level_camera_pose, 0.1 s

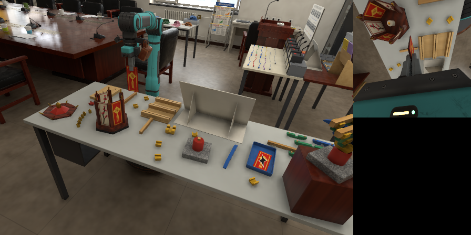R -211 408 1056, 1 100 0, 29 -1 96, 3. Camera 1518, 4 56 83, 100 -7 0
R447602514501600500529499596003

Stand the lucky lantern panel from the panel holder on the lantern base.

R432597514500600500527500596000
